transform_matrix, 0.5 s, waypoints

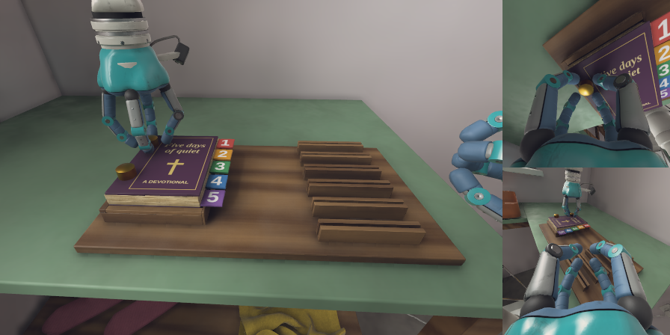R 364 -125 129, 43 89 -14, 68 -42 -59, 20, tips 0 -17 123, 17 0 123, 0 16 123, -17 0 123. L 457 234 65, 0 0 -100, 40 -92 0, 31, tips 0 22 123, 22 0 123, 0 -22 123, -22 0 123. Base. Head 12 34. Camera 164 18 230, 82 17 -55, 20 -98 0
right matrix: 0.588 0.685 0.430 0.364 -0.159 -0.423 0.892 -0.125 0.793 -0.593 -0.140 0.129; gripper: 0.020; thumb: 0.000 -0.017 0.123; index: 0.017 0.000 0.123; middle: 0.000 0.016 0.123; ring: -0.017 0.000 0.123
left matrix: 0.917 0.399 0.002 0.457 0.399 -0.917 0.003 0.234 0.003 -0.002 -1.000 0.065; gripper: 0.031; thumb: 0.000 0.022 0.123; index: 0.022 0.000 0.123; middle: 0.000 -0.022 0.123; ring: -0.022 0.000 0.123
base: 0.000 0.000 0.000
head: 0.201 0.586

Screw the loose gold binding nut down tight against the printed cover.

right thumb: 0.000 -0.018 0.123; index: 0.016 0.000 0.123; middle: 0.000 0.017 0.123
left matrix: -0.003 1.000 -0.002 0.456 1.000 0.003 0.004 0.234 0.004 -0.002 -1.000 0.064
